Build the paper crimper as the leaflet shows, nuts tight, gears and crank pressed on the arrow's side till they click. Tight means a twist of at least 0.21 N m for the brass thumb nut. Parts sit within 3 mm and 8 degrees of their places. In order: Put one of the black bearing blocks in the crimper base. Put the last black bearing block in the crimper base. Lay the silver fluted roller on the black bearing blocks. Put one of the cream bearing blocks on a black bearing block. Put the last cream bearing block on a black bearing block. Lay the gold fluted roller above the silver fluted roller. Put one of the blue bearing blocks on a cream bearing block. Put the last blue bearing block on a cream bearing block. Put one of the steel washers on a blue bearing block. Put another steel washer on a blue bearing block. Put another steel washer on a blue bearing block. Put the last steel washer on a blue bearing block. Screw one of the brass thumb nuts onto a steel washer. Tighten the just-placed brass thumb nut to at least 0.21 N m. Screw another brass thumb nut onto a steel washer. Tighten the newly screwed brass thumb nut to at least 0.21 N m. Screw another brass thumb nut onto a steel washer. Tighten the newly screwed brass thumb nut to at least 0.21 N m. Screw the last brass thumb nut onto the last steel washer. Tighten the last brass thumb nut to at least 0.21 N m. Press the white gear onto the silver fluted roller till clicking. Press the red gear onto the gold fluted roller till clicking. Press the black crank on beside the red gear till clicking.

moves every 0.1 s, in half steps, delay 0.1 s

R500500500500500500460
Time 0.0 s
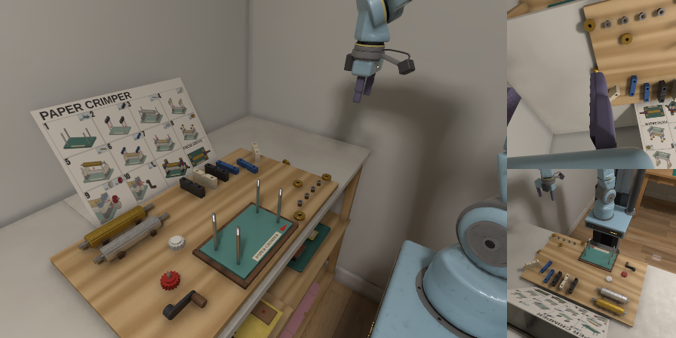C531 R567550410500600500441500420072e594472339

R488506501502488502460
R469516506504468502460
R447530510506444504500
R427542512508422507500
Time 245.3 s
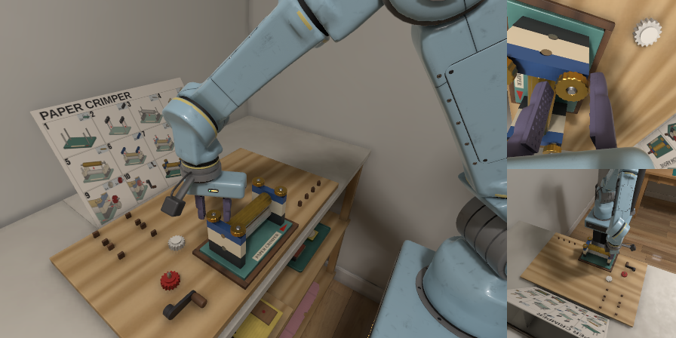C531 R480589346500600500400500499037e541489322

R509500485502384500500
R511500487502382500500
R513500489500384500500
R515500493500384498500
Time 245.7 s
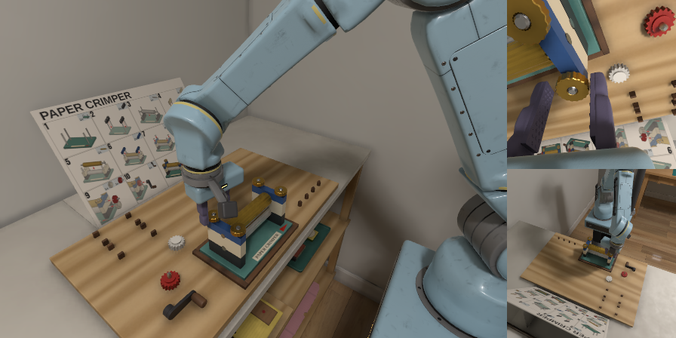C531 R482589342499600500436500423037e544488328

R518500495500386500500
R518500499500384500500
R516498505500384500500
R515500507500386500500
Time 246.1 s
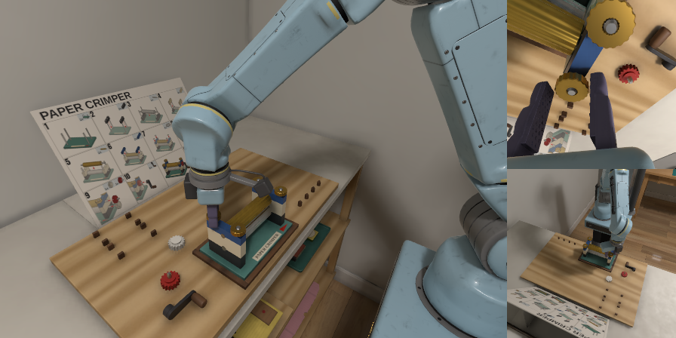C531 R485589342500600500518500402037e548486335

R513500509500390500500
R511500513500390500500
R507502515500388500500
R505500516500390500500
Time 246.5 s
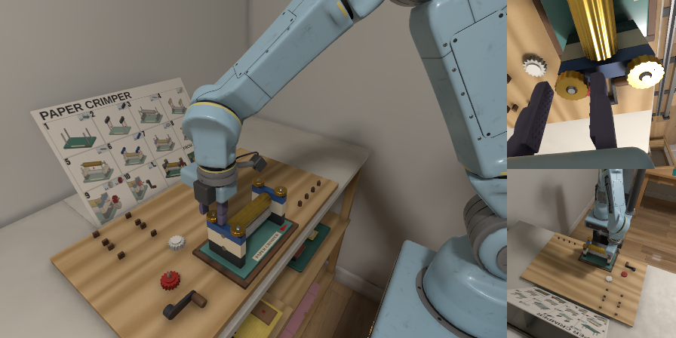C531 R488589343500600500586500448037e551486343

R503500516500390500500
R499500516500388500500
R495500516500388500500
R491500513500390500500
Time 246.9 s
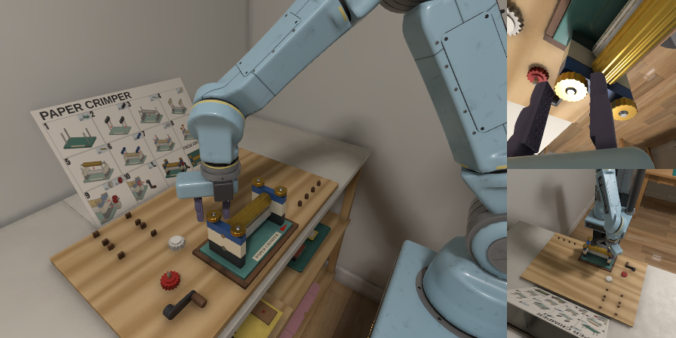C531 R488589347500600501596500529037e552488351

R489500511500394500494
R488500505500410500500
R488500499500432500463
R494500498500462500500
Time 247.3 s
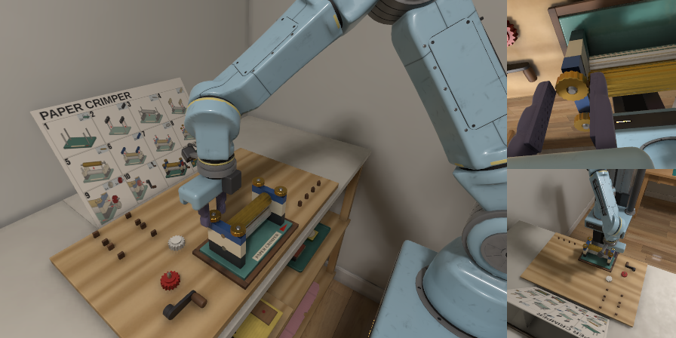C531 R486589349500600501549500587031e552491359

hold
hold
hold
hold
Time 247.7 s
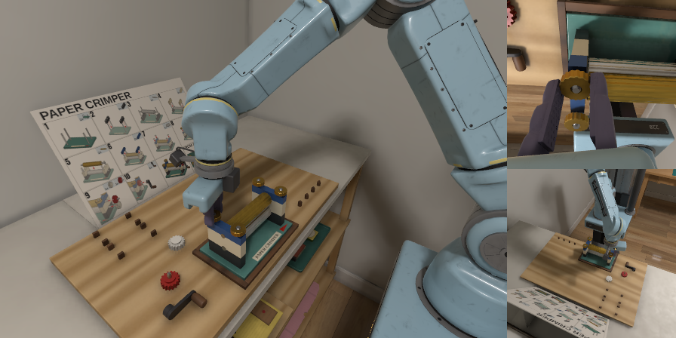C531 R485589349500600501533500594026e552492361

R502500500500526500500
R506502498500556500500
R508502495500584500500
R509502493500602500500
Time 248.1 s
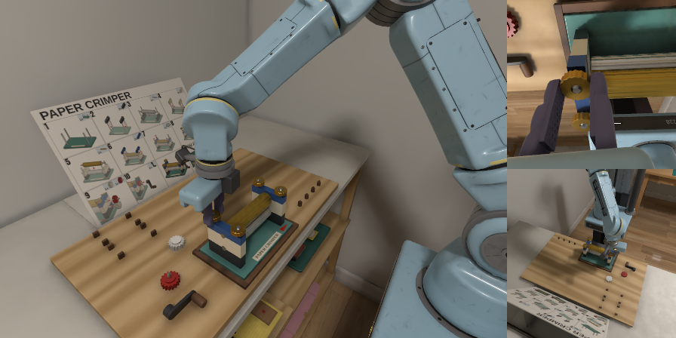C531 R486589348500600500551500586025e552491359

R507502490500610500500
R507502490500612500500
R503502490500610500500
R501502488500612500500
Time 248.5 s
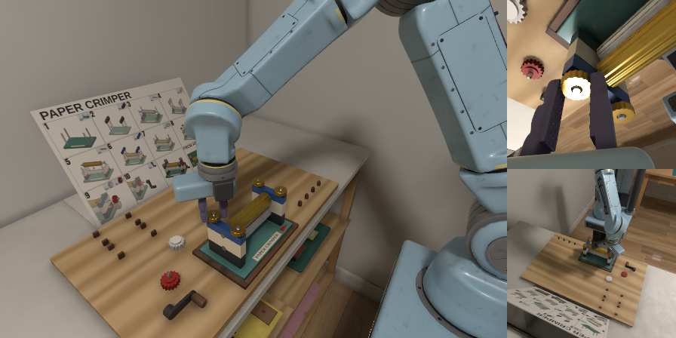C531 R487589346500600500597500524025e552488351

R499502488500612500500
R497502490500610500500
R493502491500610500500
R493502491500610500500
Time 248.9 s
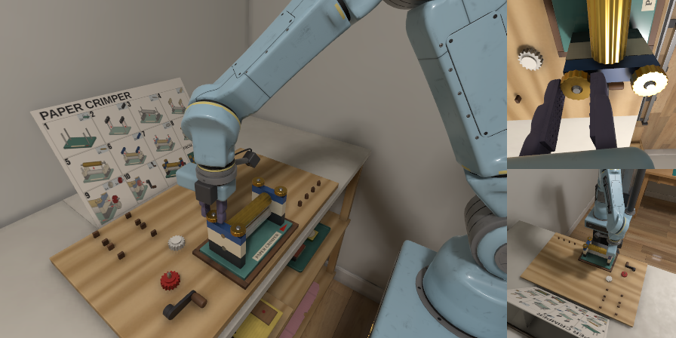C531 R487589344500600500583500444025e550486343

R490502493500612500500
R488502497500616500500
R488502499500618500500
R488502501500618500500
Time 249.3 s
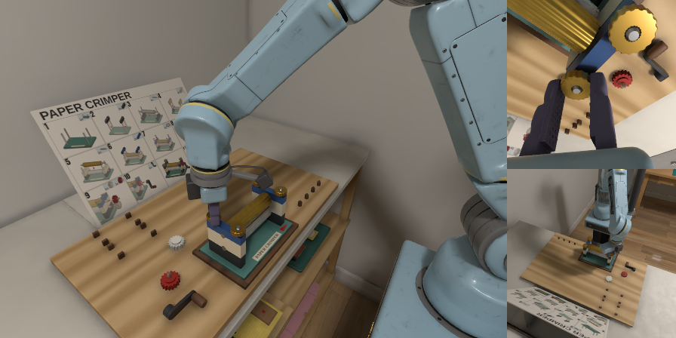C531 R485589343500600500514500401025e548486336

R488502505500618500500
R489502507500616500500
R491502509500616500500
R493502512500616500500e487508463
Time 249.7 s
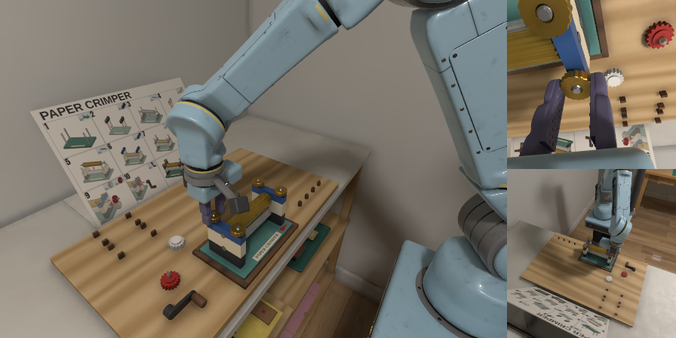C531 R482589343500600500433500426025e545487329

R495502512500618500500
R497502514500618502500
R501502514500618502500
R503502512500616500500
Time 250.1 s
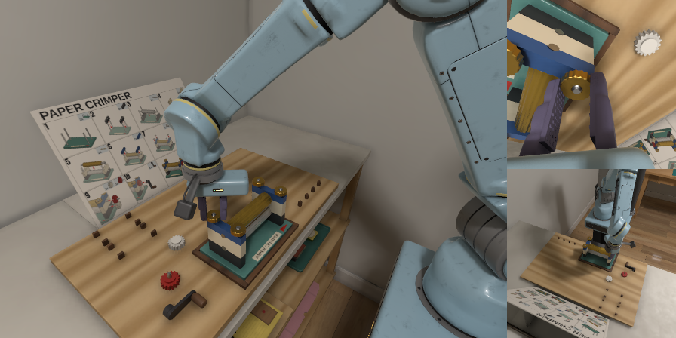C531 R481589346500600500400500504025e542489322

R505502512500616500500
R507502511500616500500
R509502509500616500500
R512502507500616500500
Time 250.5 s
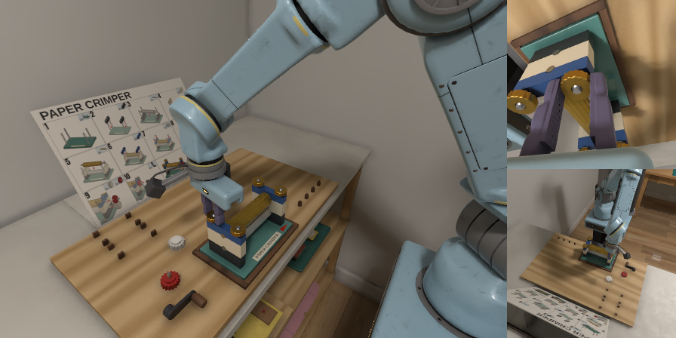C531 R482589348500600500439500579025e540491315

R512502503500608500500
R510502503502594500500
R508500501500576500500
R506500500500554500500
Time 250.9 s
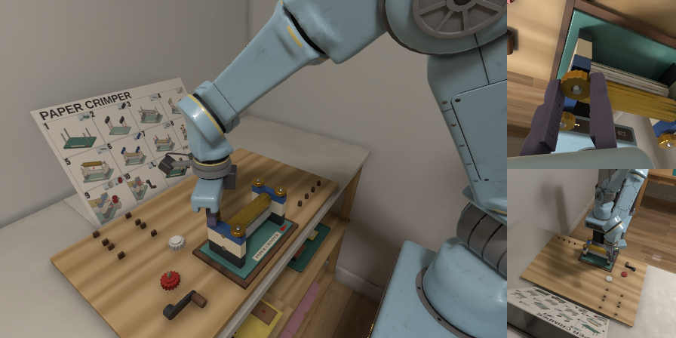C531 R485589349500600500514500599025e538493306

R504500500500532500500
hold
hold
R502500500500526500500
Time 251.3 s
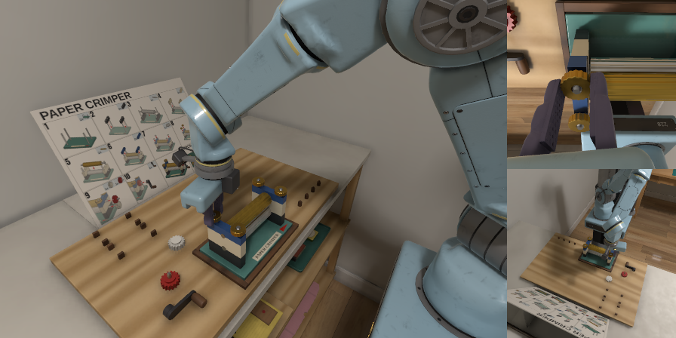C531 R485589348500600500539500592025e538494303

R504500498500550500500
R504500498500554500500
R504500498502546500500
R502500498502528500500
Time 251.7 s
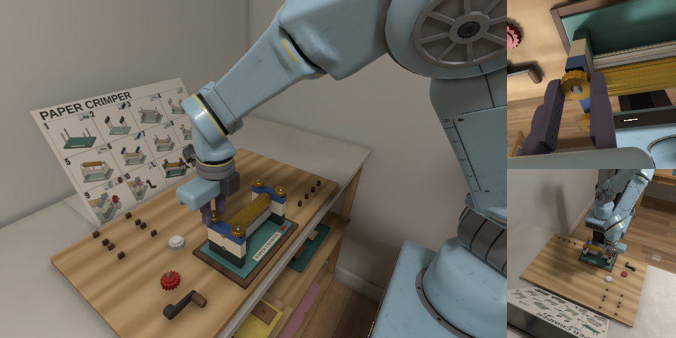C531 R486589348500600499563501578025e537496299

hold
hold
R500500500500502500514
hold
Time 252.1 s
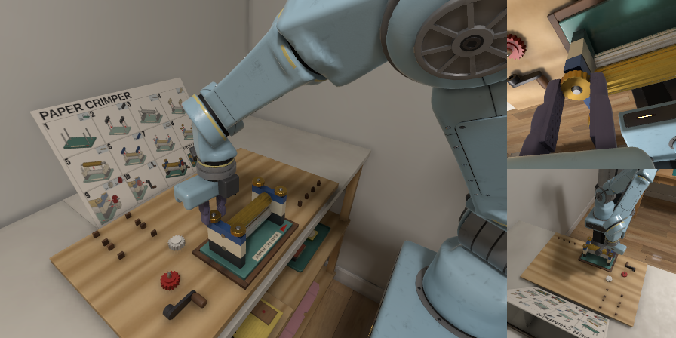C531 R486589348500600500571500571025e536497297

hold
hold
hold
hold
R502486500500498498511
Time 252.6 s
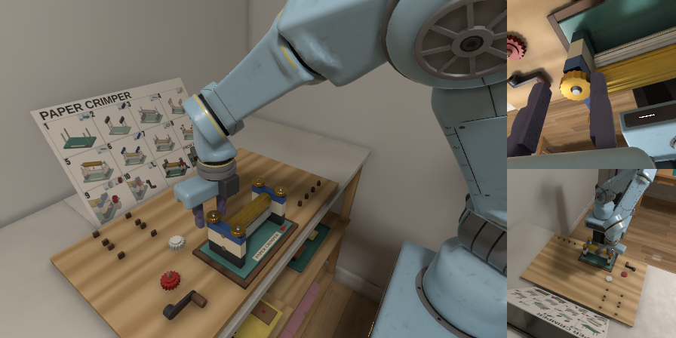C531 R486589348500600500571500570039e536497297

R500470502500490496500
R485464507505460488500
R465474511508428479500
R441506514508416473500
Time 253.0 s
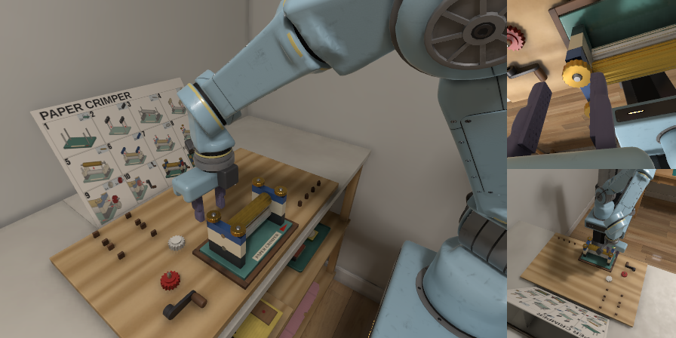C531 R485584349503600502561496579039e537496298

R423540516504414470500
R415562516500418468500
R417566516498424470500
R421566516494430469500
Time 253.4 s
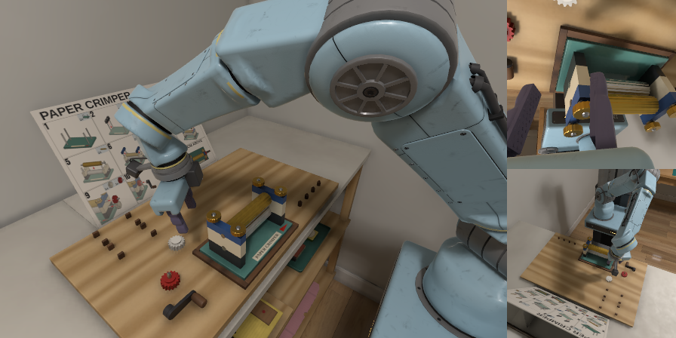C531 R470590352521597513500486599050e523509305

R425564514492436469500
R439552513492446475500
R457536509495462484500
R478518504497480490500
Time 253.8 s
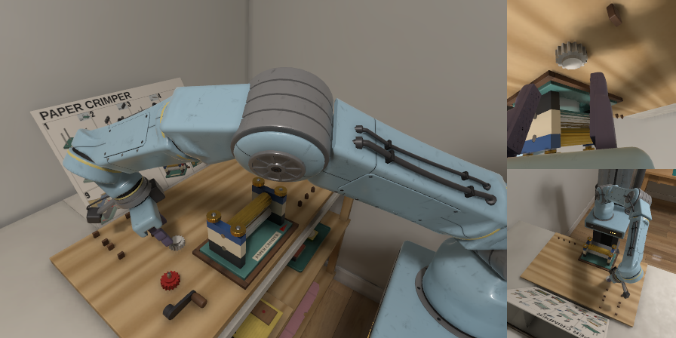C531 R454603355533592521453497588050e509530314

hold
hold
R500498500
R500500500
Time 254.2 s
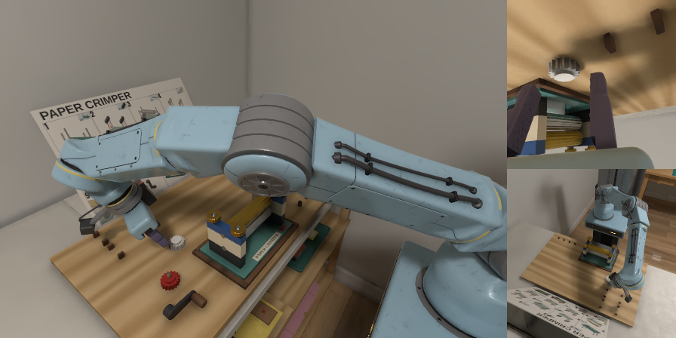C531 R452605355535591523445500583050e506535316

R514500501
R530500502
R536506503500498502500
R534516503
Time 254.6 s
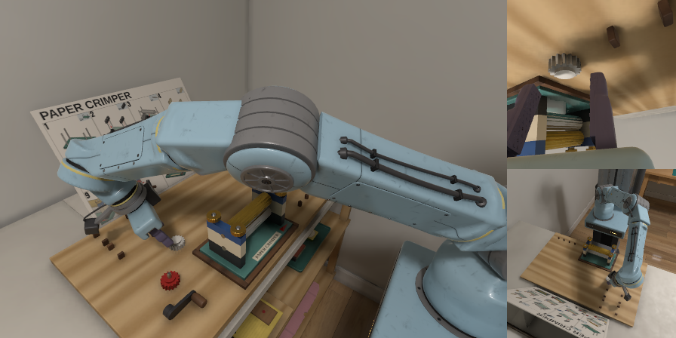C531 R455605356535591523445500584050e508532315

R524526502
R510532501
R502528498
R502518496
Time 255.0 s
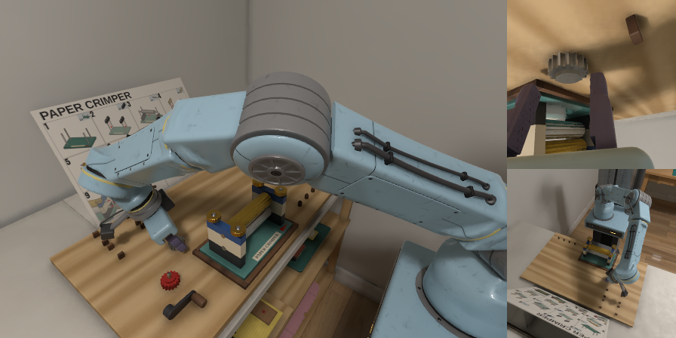C531 R460610356534591523444500583050e509530313

hold
hold
R500500500500500500460
R500500500500500500460
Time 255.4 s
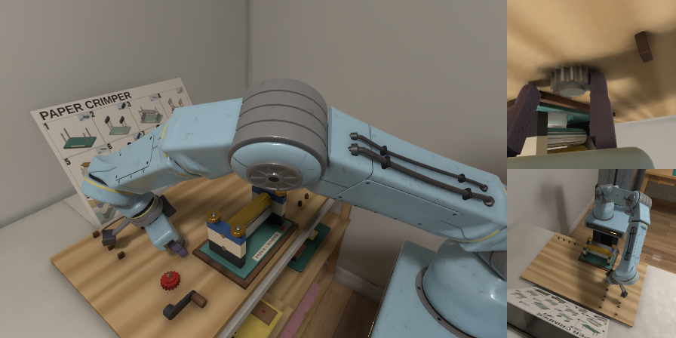C531 R460612356535591523444500583050e509531312

R500500500500500500460
R500500500500500500460
R500500500500500500490
R500500500500500500490
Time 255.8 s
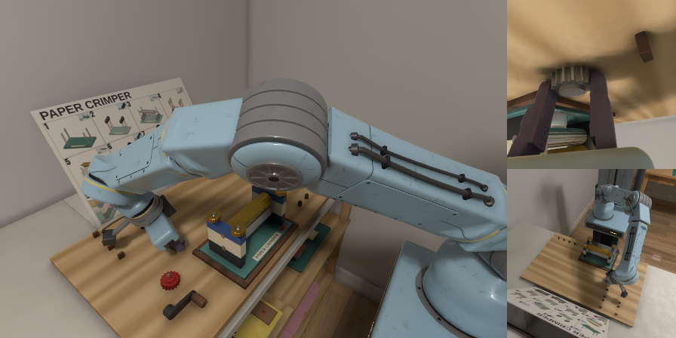C531 R460612356535591523444500583032e509531312

R500500500500500500490
hold
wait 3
R500476500496500502500
R504452502491498507500
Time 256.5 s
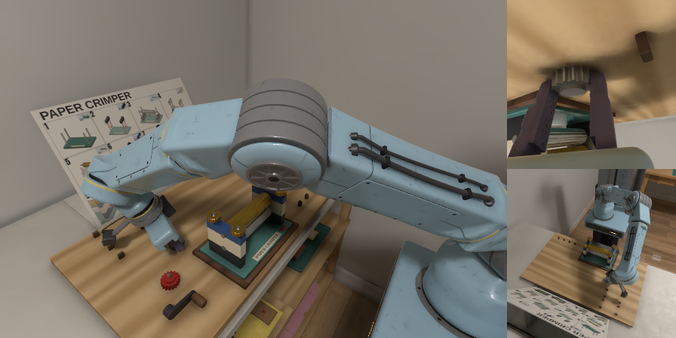C531 R460613356535591523444500583032e509531312

R521432512481496517500
R543430519470494524500
R562434531464494527500
R575444538464492527500
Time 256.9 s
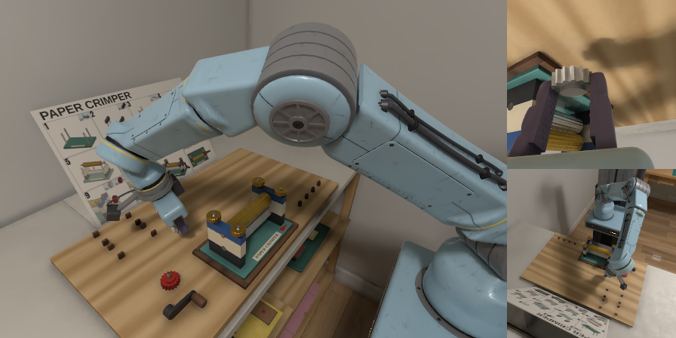C531 R464600358524596512442505581032e517515318

R581454542466492527500
R585456545468494528500
R587456547468494528500
R587456545468492530500
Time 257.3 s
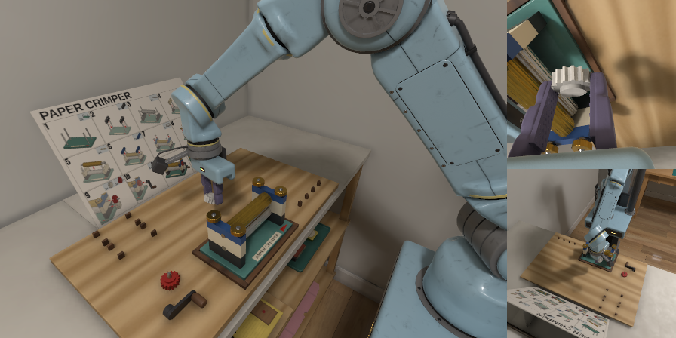C531 R482589366503599487435511576032e536495333

R587456545470492530500
R587456547470494530500
R581462542470494530500
R575472540467492532500
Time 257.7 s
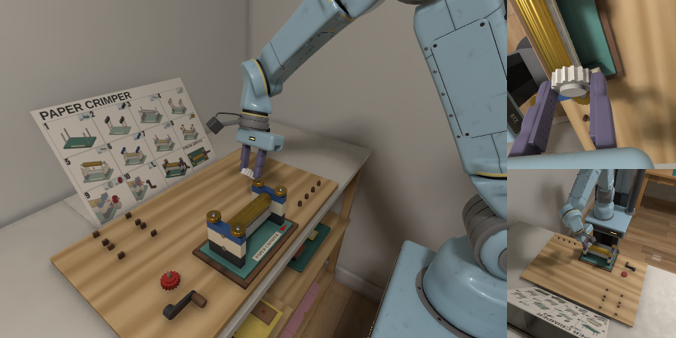C531 R501580376482592465429512569032e555485347

R564496533469492534500
R548524526469494534500
R527554512469496534500
R512578503469496534500
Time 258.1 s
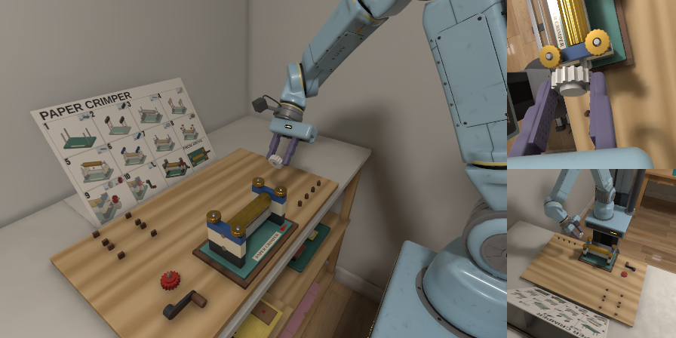C531 R514579383464575445423509563032e564486360

R502594496471496534500
R496596494475496532500
R493576491482498525500
R493548489489498515500
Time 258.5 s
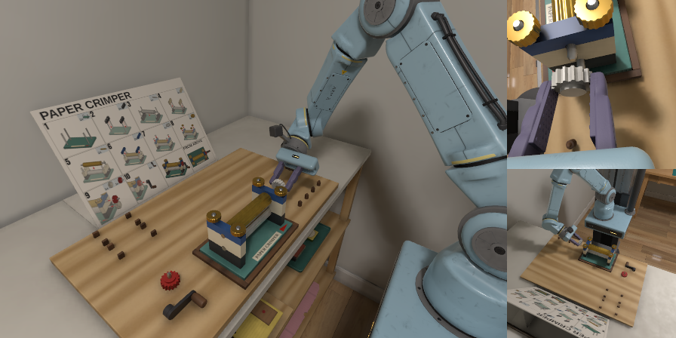C531 R515597383450550430419502559032e561502382

R495522492493500508500
hold
R500500500500500500500
hold
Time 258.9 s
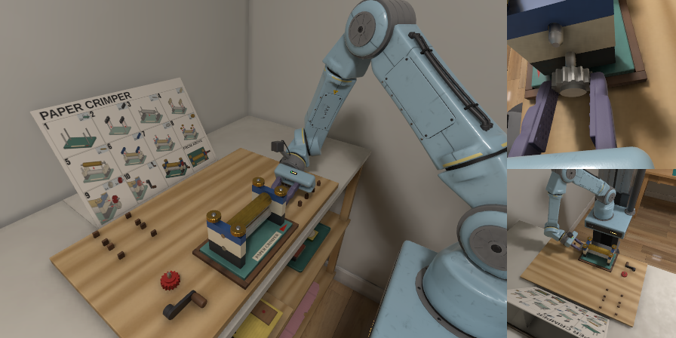C531 R514604381446542427419500559032e560509389

hold
R496500494
R493500487498500500500
R491500485
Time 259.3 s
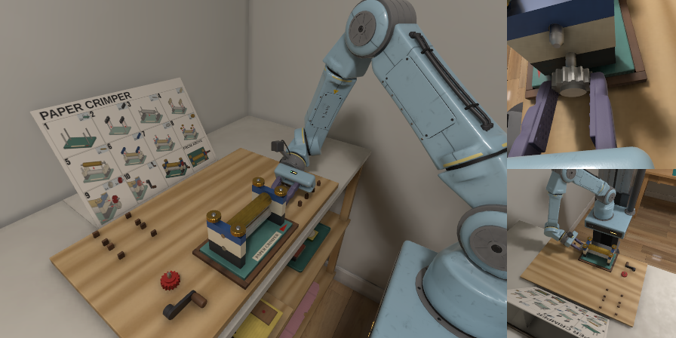C531 R514604381446542427419500559032e560509389

R493500487
R493500487
R491500487
R489500487
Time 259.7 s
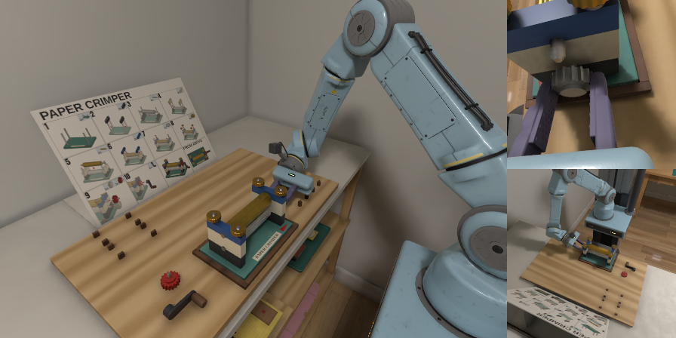C531 R512604378446542427419500559032e559509388

R493500489
R493500489
R491498487
R489498485
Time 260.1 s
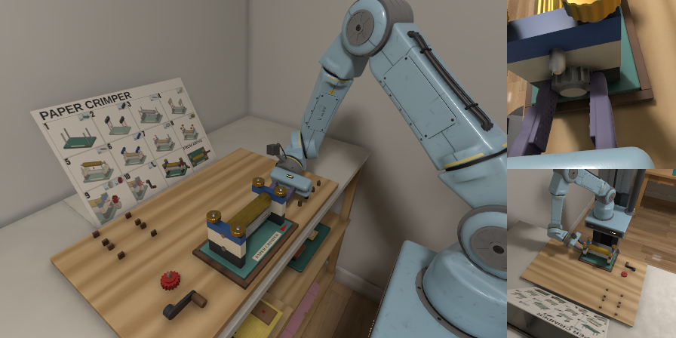C531 R511604377447542427419500559032e558508387

hold
R491500485498500502500
hold
hold
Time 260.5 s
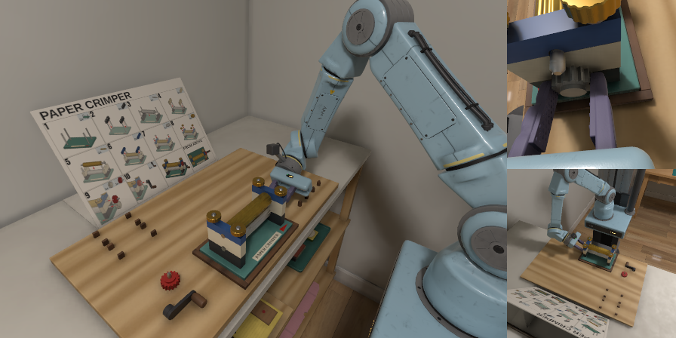C531 R511604377447542427419500559032e558508387

R495500492
R498500498
R504500504
R505500508
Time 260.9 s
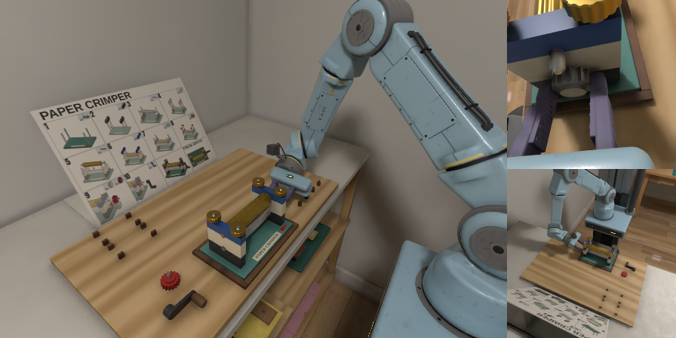C531 R511604377447542426419500559032e558508387

R505498508
hold
R504498504
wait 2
R500500500
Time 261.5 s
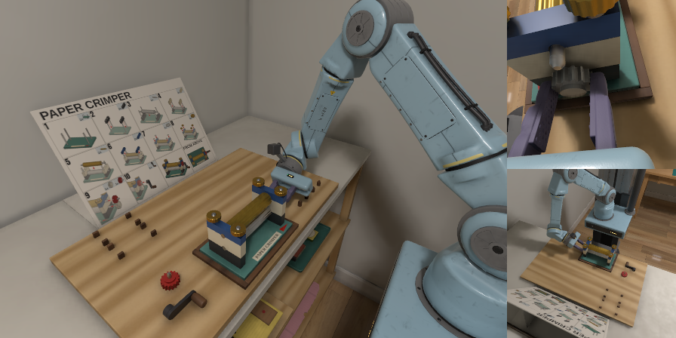C531 R512604377447541426419500559032e558509388

R498500496500500500514
hold
R498498498
hold
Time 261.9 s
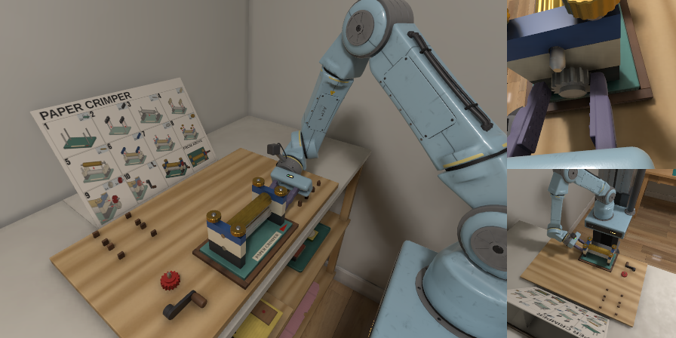C531 R511604377446541426419500559045e558509388

hold
hold
R503494508
R507482519502500498504
R508454521511500493500
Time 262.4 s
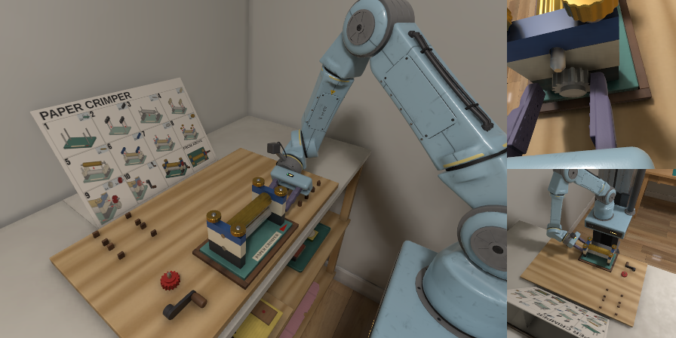C531 R512603378447541426419500559046e559508388

R507428513519500485500
R502414502525500482500
R494416498530500478500
R481432485532500478500
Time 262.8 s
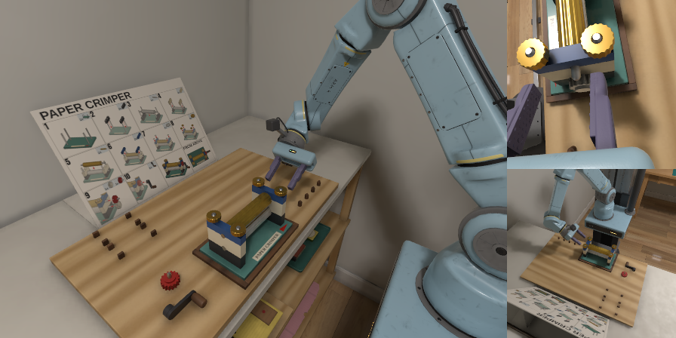C531 R513587380452558434419500559050e562495375

R468450471530500478500
R451472456530500478500
R438490445530500478500
R429504436532500476500
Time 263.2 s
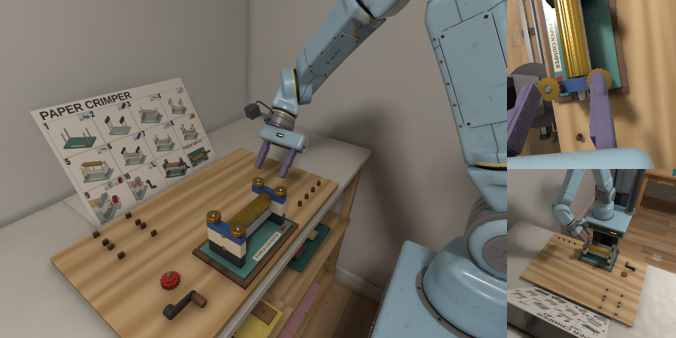C531 R505578373463578450419500559050e563484355

R425512432532500478500
R423514430530500478500
R423514430530502478500
R425514430530502478500
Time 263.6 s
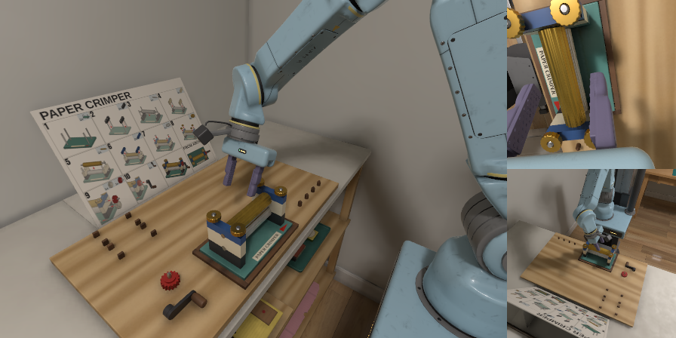C531 R488581359478593469419500558050e555483340

R425512430530500478500
R423512430532500478500
R425512430532500478500
R427514430530500478500
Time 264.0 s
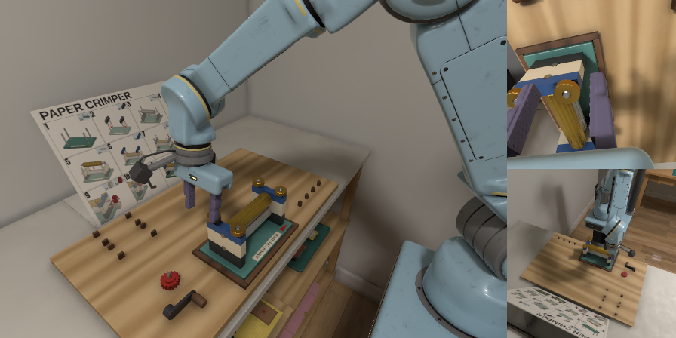C531 R472583344494599491419500559050e542489324

R429518434530502478500
R438530443532502480500
R451546454532500480500
R466562469530500478500
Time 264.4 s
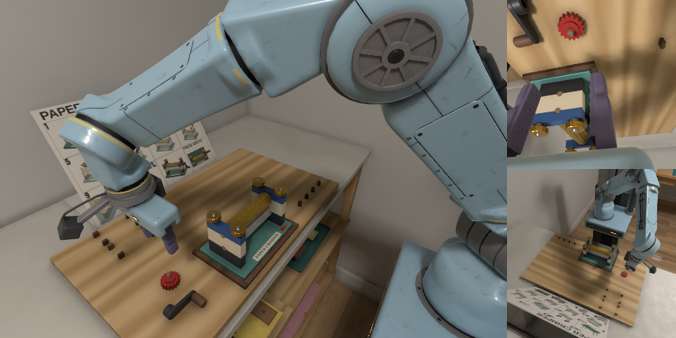C531 R458588331510599514419500559050e527503308

R475572482530500478500
R489566491523500484500
R498550498515500489500
R502526502508498495500
